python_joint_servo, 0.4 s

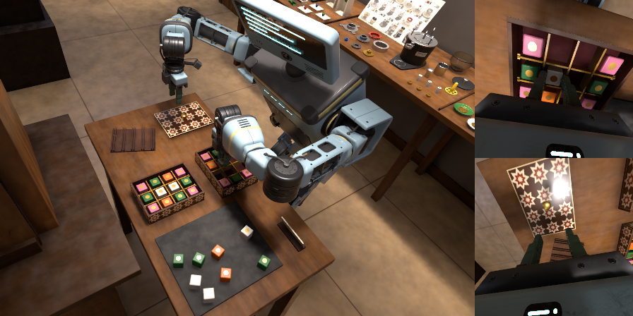R joints 132 68 -85 125 101 -100 60, 413 -308 148, 0 0 -100, 3 100 0, 45. L joints 126 11 -96 113 92 -83 100, 371 -23 47, -1 -1 -100, 3 100 -1, 31. Torso joints 336. Base. Camera 880 624 968, -45 -50 -74, -82 57 11
right.servo_j([2.307, 1.181, -1.481, 2.174, 1.770, -1.739, 1.043])
right.gripper.move(0.045)
left.servo_j([2.204, 0.185, -1.680, 1.973, 1.612, -1.442, 1.752])
left.gripper.move(0.031)
torso.move(0.336)
base.move(0.000, 0.000, 0.000)

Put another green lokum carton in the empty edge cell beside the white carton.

left.servo_j([2.211, 0.186, -1.671, 1.973, 1.622, -1.448, 1.750])
left.gripper.move(0.043)
